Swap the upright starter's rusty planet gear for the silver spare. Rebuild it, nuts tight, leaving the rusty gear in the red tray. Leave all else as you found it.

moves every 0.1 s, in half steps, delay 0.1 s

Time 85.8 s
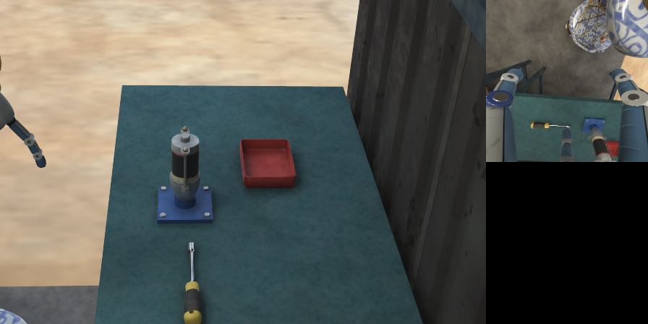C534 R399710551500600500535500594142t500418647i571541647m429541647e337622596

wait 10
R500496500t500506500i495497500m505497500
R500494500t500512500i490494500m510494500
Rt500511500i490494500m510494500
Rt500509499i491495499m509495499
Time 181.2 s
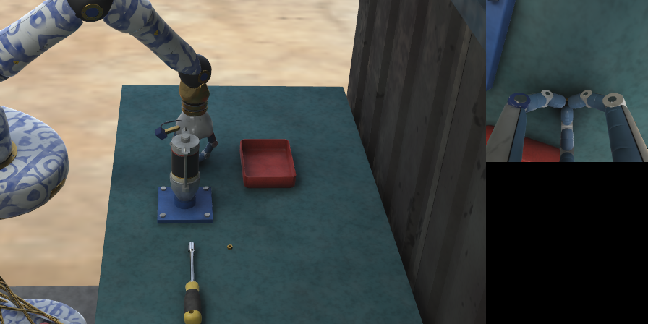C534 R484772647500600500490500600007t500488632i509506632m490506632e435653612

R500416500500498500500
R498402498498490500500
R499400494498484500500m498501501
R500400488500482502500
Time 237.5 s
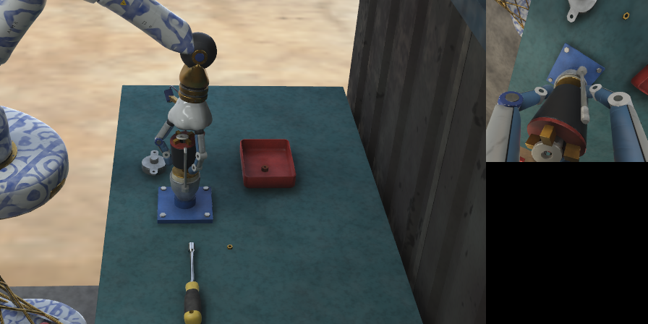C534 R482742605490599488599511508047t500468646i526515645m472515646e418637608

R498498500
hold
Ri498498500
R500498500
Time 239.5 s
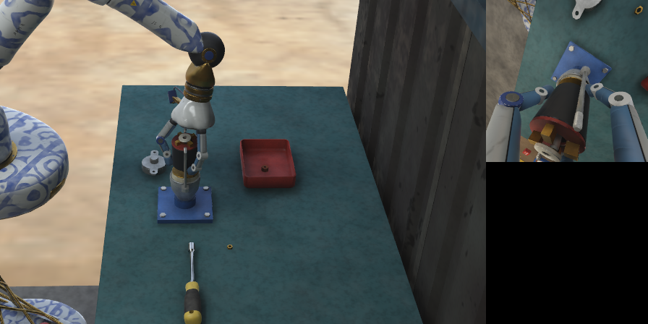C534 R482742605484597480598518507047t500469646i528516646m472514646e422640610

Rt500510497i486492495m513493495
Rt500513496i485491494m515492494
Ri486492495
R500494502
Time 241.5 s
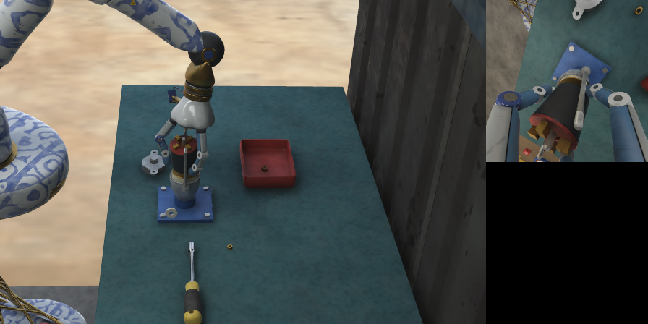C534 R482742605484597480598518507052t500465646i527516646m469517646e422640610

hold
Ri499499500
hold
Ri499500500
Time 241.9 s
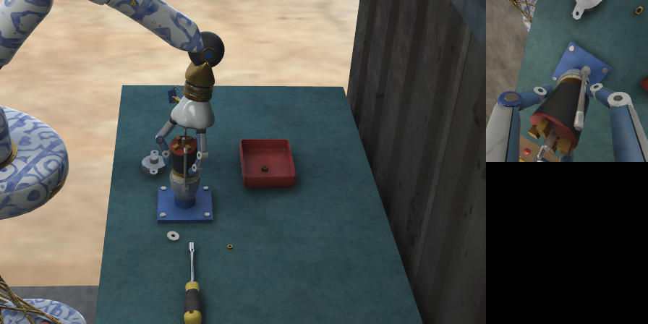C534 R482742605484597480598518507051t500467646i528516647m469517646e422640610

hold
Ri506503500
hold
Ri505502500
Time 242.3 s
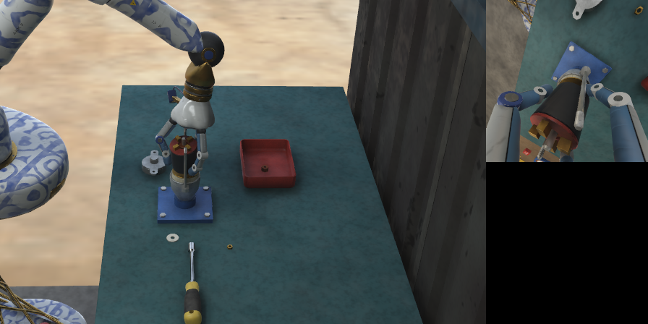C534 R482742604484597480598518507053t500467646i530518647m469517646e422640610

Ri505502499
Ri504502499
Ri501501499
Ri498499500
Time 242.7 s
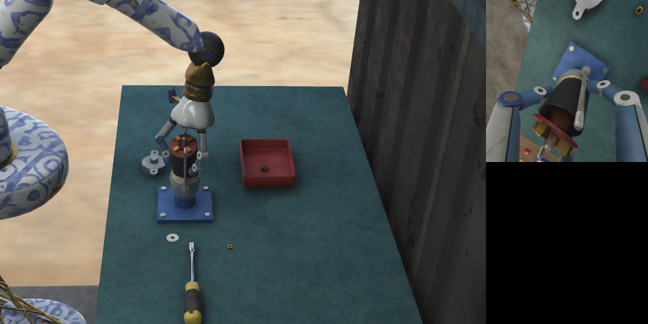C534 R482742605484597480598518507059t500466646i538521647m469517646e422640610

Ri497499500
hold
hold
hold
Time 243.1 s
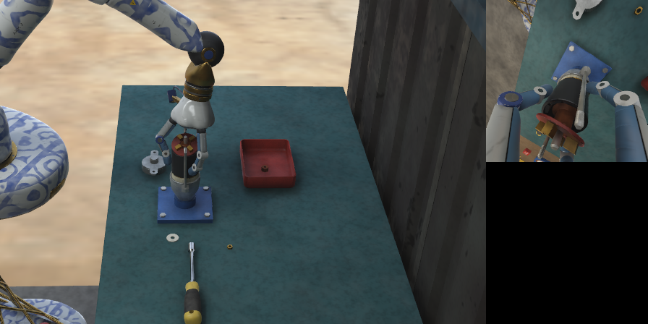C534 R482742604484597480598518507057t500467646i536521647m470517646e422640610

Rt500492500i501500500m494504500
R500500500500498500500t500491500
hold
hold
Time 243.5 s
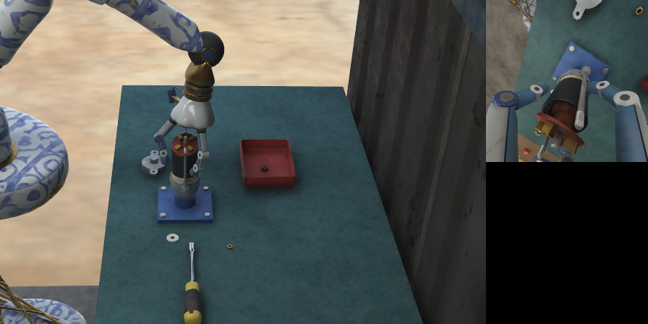C534 R482742605484597480598518508066t500459646i536521647m465520646e422640610

R500498500
R500498500502500500500
R500496500511502492500
R500496500519502484500
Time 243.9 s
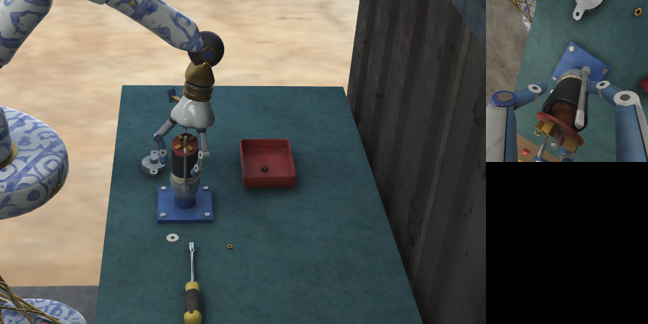C534 R482742605484597481598517508068t500458646i536521647m464521646e421640610

R498494498521500482500
R498492500521500482500
R500492500516500487500
R500492500511500492500
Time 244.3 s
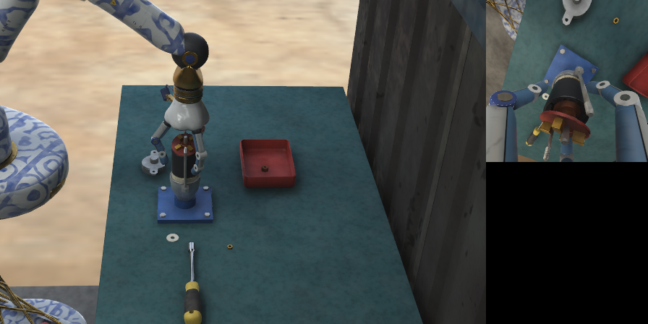C534 R482741605498600497600503509068t500458646i536521647m464521646e415635606

R500494502
R498494500
hold
hold
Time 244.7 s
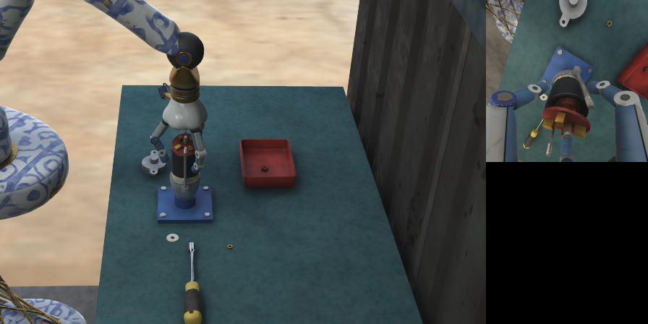C534 R482740605500600500600500509068t500458646i536521647m464521646e412634604

hold
Rt500505500i495497500m504498500
Rt500510500
Rt500504500m504498500
Rt500504500i495497500m504498500
Rt500503500m504498500
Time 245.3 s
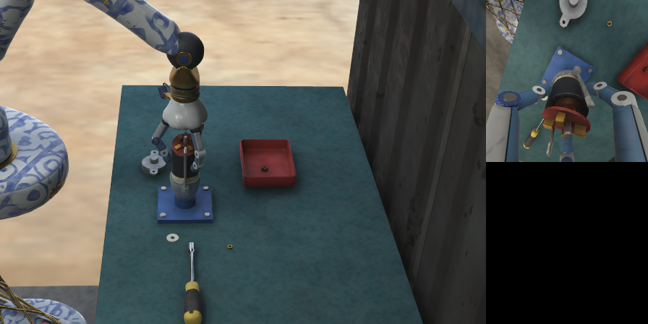C534 R482740605500600500600500509058t500465646i532518647m467519646e412634604

Rm504498500
Rt500508498i489494496m510494497
Rt500516495i479488491m520488492
Rt500518493i477487489m523486490
Rt500515495i480489492m520489492
Rt500513495i483490493m518490493
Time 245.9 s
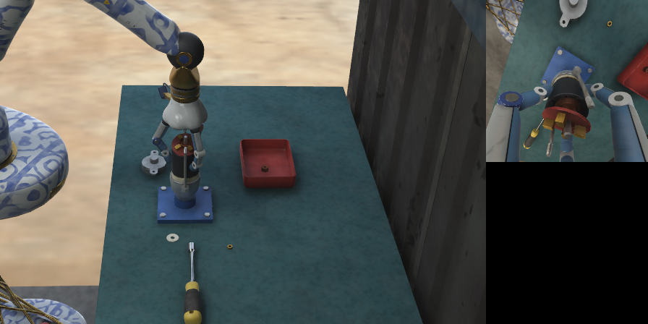C534 R482740605500600500600500509050t500467646i528516646m470517646e412634604

Rt500512496i484490494m517491494
Ri485491494m516491494
hold
Rt500512496
R500492500
R500488500
R500486500
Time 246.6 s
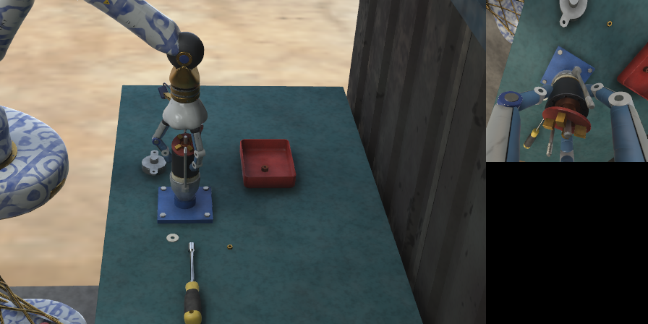C534 R482739605500600500600500509051t500467646i528516646m470517646e412634605

R500486500
R500482498
R500484498
R500490500
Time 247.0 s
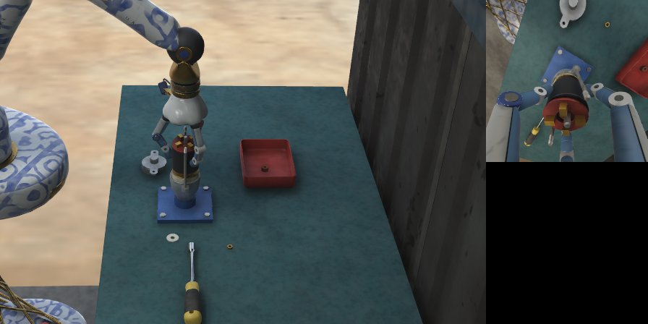C534 R482736605500600500600500509051t500467646i528516646m470517646e411633605

hold
R500496500
hold
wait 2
R499498504
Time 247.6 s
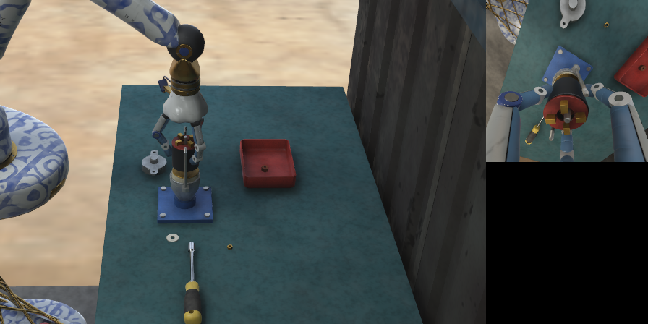C534 R482735605500600500600500509051t500467646i528516646m470517646e411633605

hold
R499496504
hold
hold
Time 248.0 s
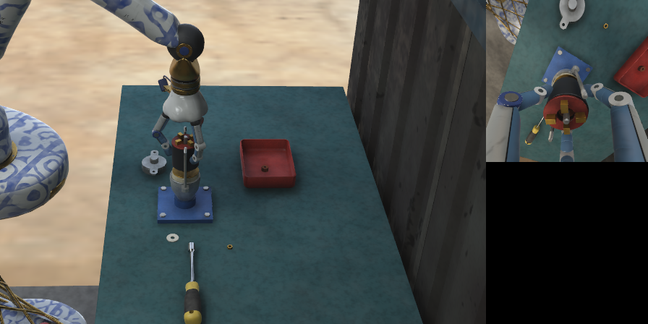C534 R482735606500600500600500509051t500467646i528516646m470517646e411633605

hold
R500498500498500500500
R500498502494500499500
R500496502494500499500
R498496500494500499500
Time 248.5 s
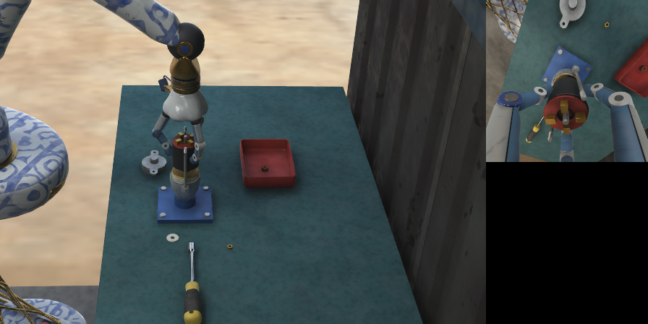C534 R482736606500600497600500509051t500467646i528516646m470517646e411633606

hold
hold
hold
R500500500
R500502500
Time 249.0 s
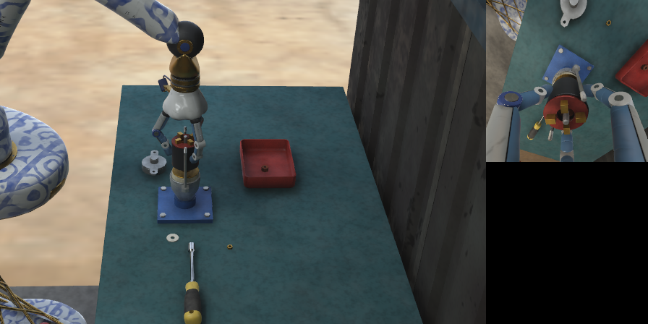C534 R482735606500600495600500509051t500467646i528516646m470517646e410633607

R500502500
R498502500
R498502500
R500502500
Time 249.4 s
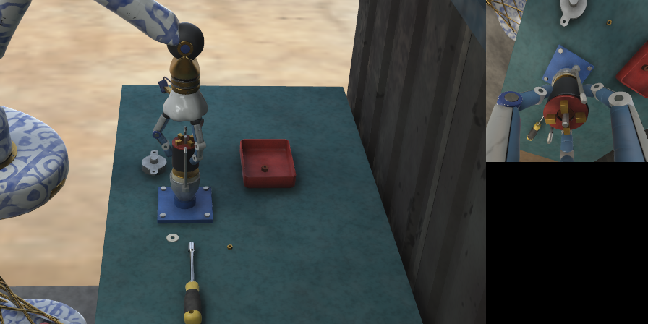C534 R482736606500600495600500509051t500467646i528516646m470517646e411633607

hold
hold
hold
R498500498502500500500
R497502496504500499500
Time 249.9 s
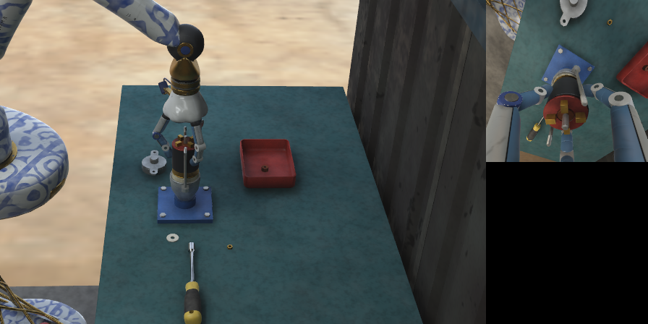C534 R482737606500600495600500509051t500467646i528516646m470517646e411633607

R499502494506500501500
R499502496506500501500
R499504496504500501500
R500504498
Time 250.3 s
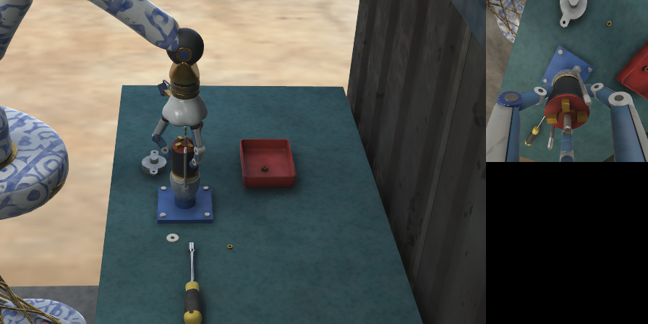C534 R482738606500600499600500509051t500467646i528516646m470517646e412633605

hold
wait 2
R498498500
hold
R500500500
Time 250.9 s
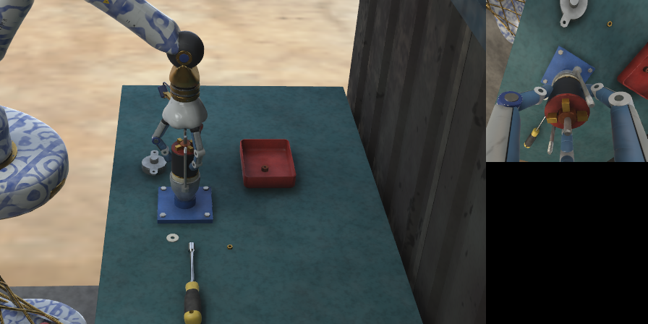C534 R482739605500600500600500509051t500467646i528516646m470517646e412634605

hold
hold
hold
R498500500i485491495m516490494
Rt500504500i493495499m509494498
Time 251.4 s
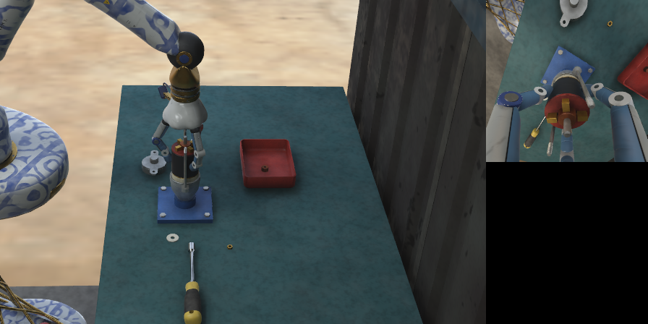C534 R482739605500600500600500509051t500467646i528516646m470517646e412634605

Rt500485505i508504503m493504503
Rt500463504i527515504m475514504
Rt500458500i540524500m461523501
Rt500468496i533520497m467519497
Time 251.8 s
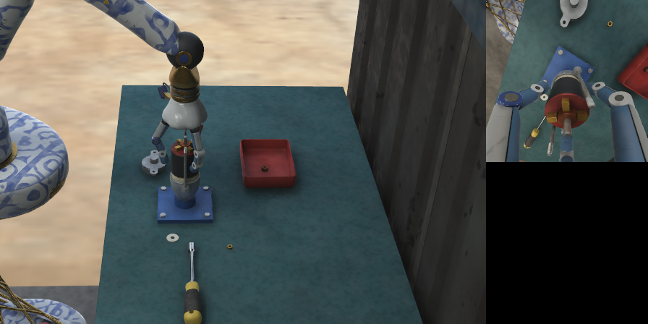C534 R482739605500600500600500509061t500458650i532518648m467519648e412634605

Ri519511495
Rt500495498m493504497
Rt500498499i503502499
Ri501501500
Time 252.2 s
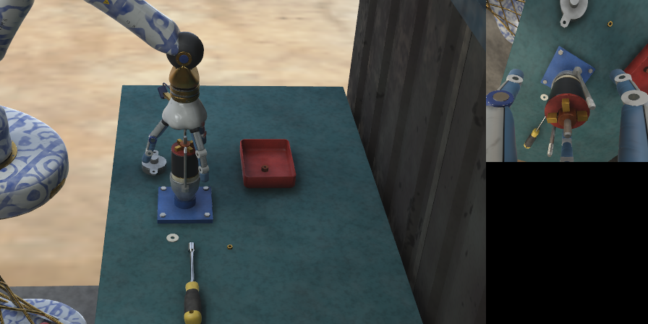C534 R482740605500600500600500509142t500419647i570540647m430540647e412634605

R500498500t500504500i497498500m502499500
R500490500t500513500i491495500m508496500
R500476500i490494500m510494500
R500456500t500509500i490495500m510495500
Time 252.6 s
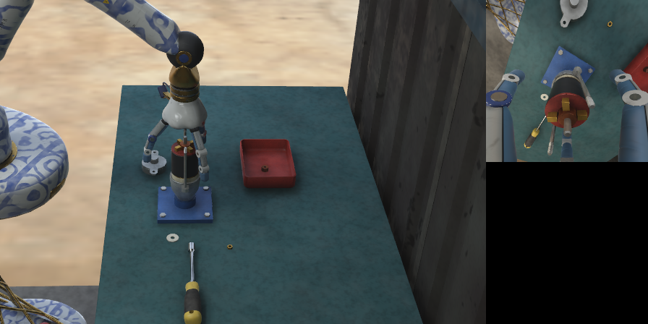C534 R482739605500600500600500509142t500421647i569540647m431540647e412634605

R500438498t500506500i490494500m509495500
R499426494500494500500t500505500i490494500m509495500
R498426488500480500500t500505500i490494500m509494500
R494444471500452500500t500506500i490494500m509494500
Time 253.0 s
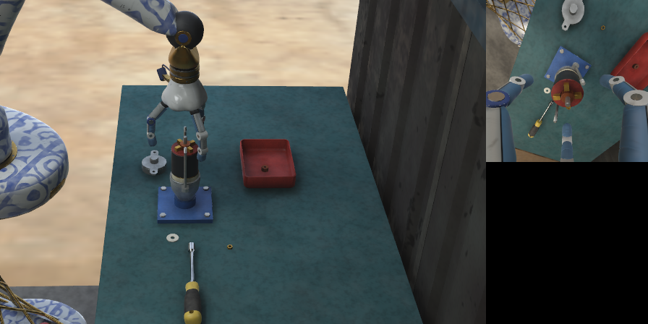C534 R482729605500600500600500510114t500434647i555532647m443533647e407631605

R493470454500426500500t500507500i490494500m510494500
R491488445500414502500t500508500i490494500m510495500
R491494445498410502500t500508500i490494496m510495498
R491498445498410500500t500508499i490494491m510494493
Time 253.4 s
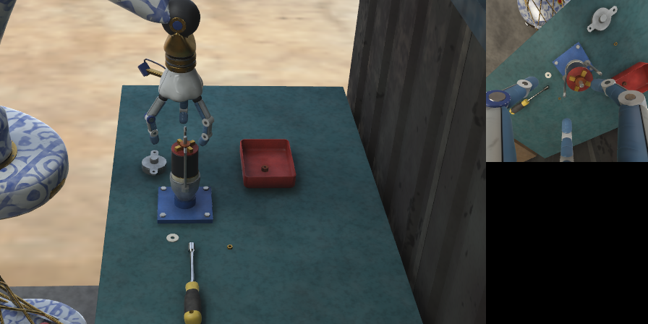C534 R481718596500600500583500556087t500443647i542524647m456525647e403629602

R492502447500410500500t500508499i489494487m510494489
R492506447500412500500t500509498i490495490m511494488
R492514447498414500500t500511493i497498494m509495492
R492536459498432500500t500512490i497498498m504498496
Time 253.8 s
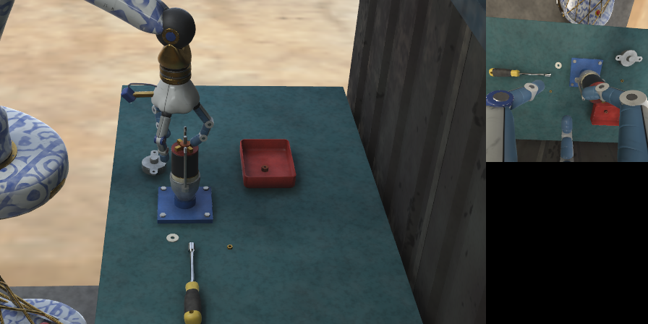C534 R479719584500600500529500596059t500454646i528516635m470517636e402630596

R495558472500454500500t500512489m503498499
R497574486500478500500t500510495i497499499m503498499
R499580496t500506500i490495495m510494495
R500582500t500496502i499500500m500500501
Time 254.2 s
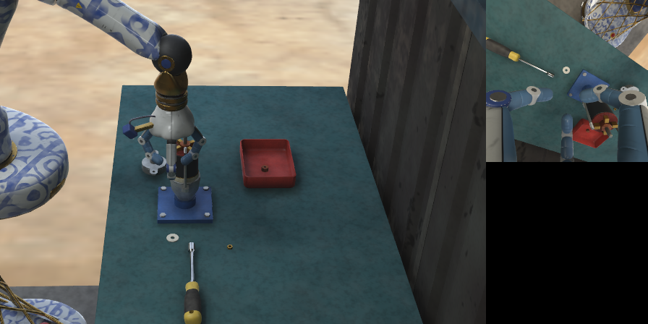C534 R478728578499600500493500600044t500468635i525514632m475514633e405633591

R500584500500500498500t500499497m498501501
R500582500t500501496
R500580500t500504497
R500576500t500503499i493496497m506496497
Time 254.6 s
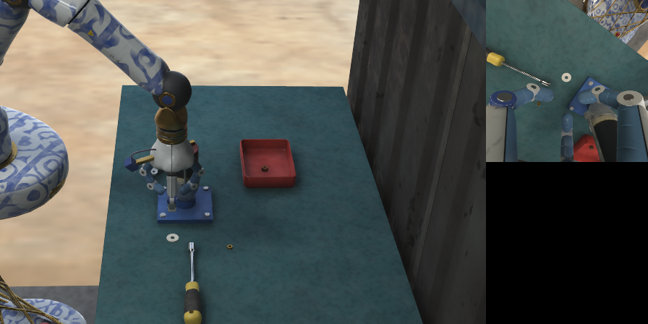C534 R478748578500600501492499600040t500470633i523514632m477513632e412638587

R500568500t500499500i501500500m499501500
R500550500t500500501i502501501
R500530500
R498512500t500501500
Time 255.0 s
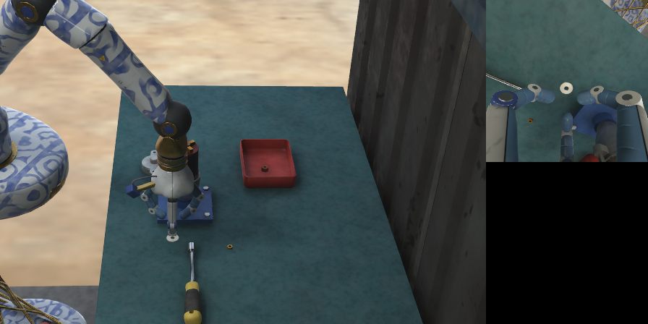C534 R478763578500600501492499600038t500471633i523513632m477513632e419644584

hold
R500500500
hold
Rt500502500i498499500m502499501
R500508500t500503499i497498499m502498499
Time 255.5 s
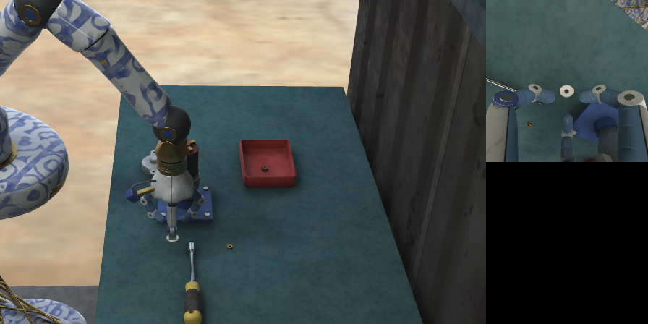C534 R478765578500600500492500600040t500472633i524514633m476514632e420645584

R500518498t500502500i498499500m501499500
R500528498t500502499i497498499m503498499
R500534500t500500501i500500501m500500501
R500530500
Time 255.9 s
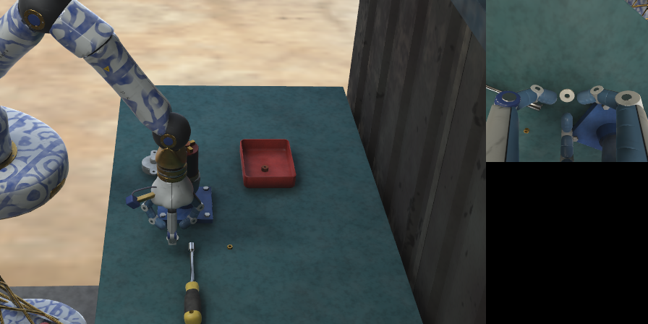C534 R478770578500600500492500600034t500475632i521512632m478512632e422646583

R500518500
R500508498i501500500
hold
R500500500
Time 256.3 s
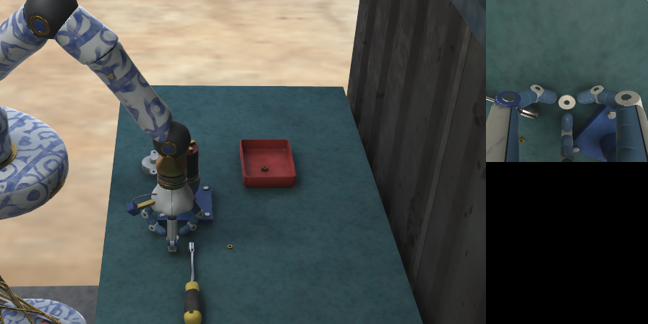C534 R478773577500600500492500600035t500475633i522513633m478513633e424649583

Rt500499500
Rt500503500i497499500m503499500
Rt500509500i492496500m508496500
Rt500512500i489494500m511494500
Rt500502499i497499499m503498499
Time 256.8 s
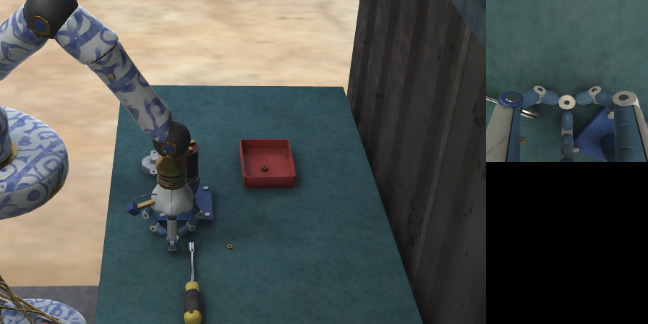C534 R478773578500600500492500600025t500480633i518510633m482511633e424649583

Rt500501498i496498497m504497497
hold
Rt500503498i496497497m504498497
Ri495497497m505497497
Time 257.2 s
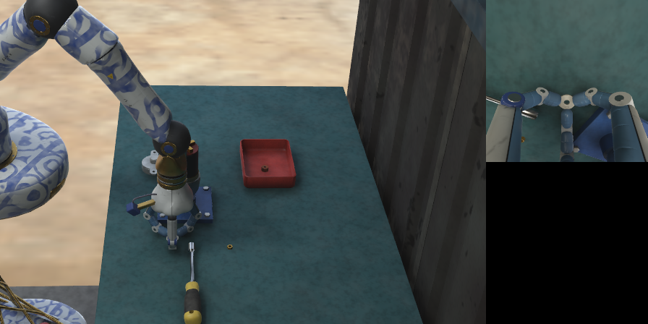C534 R478773578500600500492500600020t500482632i515509632m485509632e424649583

Rt500504498i494497497m506497497
Ri493496496m506496496
Rt500505497m507496495
Ri492495495m508496495
R500494500
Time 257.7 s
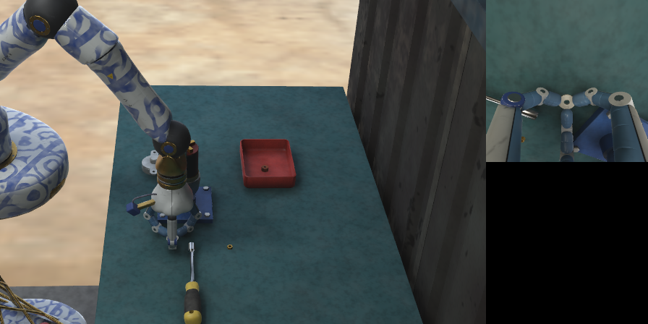C534 R478773578500600500492500600020t500482632i515509632m485509632e424649583

R500488500
R500486500
R500488500
R500492500
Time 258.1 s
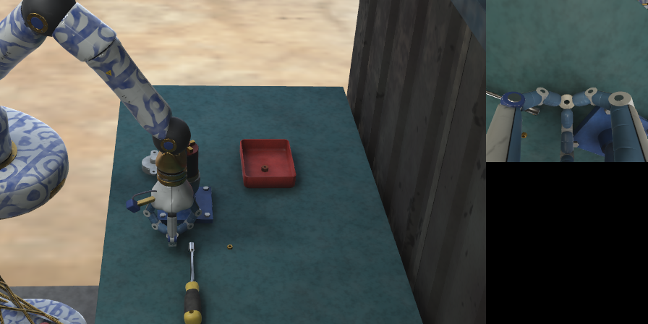C534 R478771578500600500492500600020t500482632i516509632m485509632e423648583

hold
hold
hold
R500490500
R500476500
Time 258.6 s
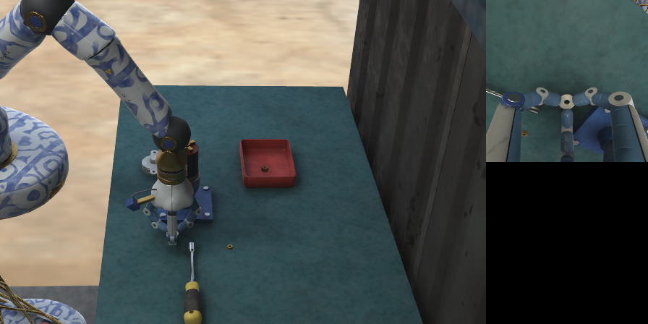C534 R478770578500600500492500600020t500482632i516509632m485509632e422647583

R498456500
R498438500
R500424500t500506496i491496494m507495495
R500418500
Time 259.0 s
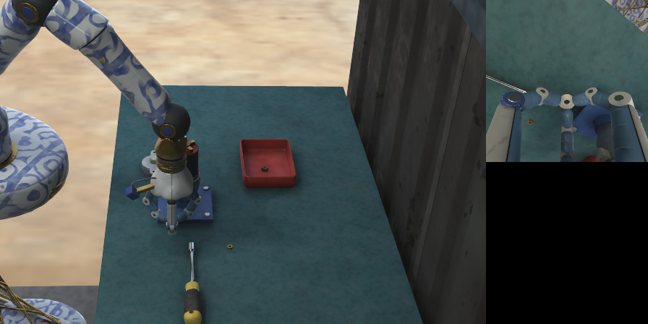C534 R478761578500600500492500600020t500482632i516509632m485509632e418643585

R500414500
R500416500
R500416500
R500416500
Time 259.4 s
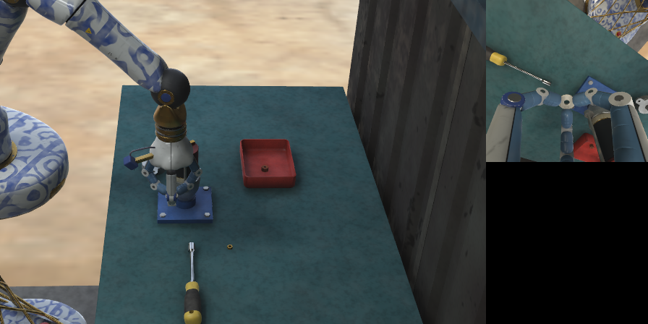C534 R478743578501600500492500600020t500482632i515509632m485508632e409636588

R500416502500498502500
R502420510500494502500
R507440535500480500500
R510464563500464500500
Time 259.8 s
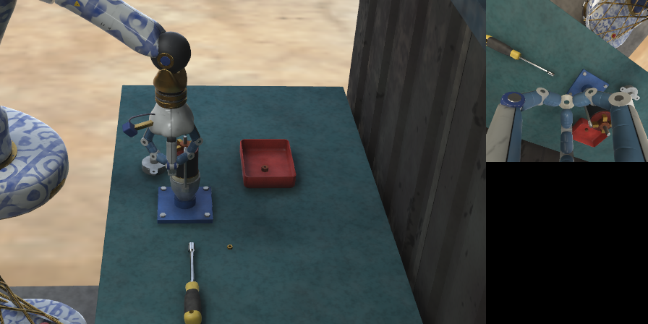C534 R478725578500600500490500600020t500482632i515509632m485508632e403631592

R513482581500456502500
R514494583500454502500
R513498577500456500500
R511500569500462500500
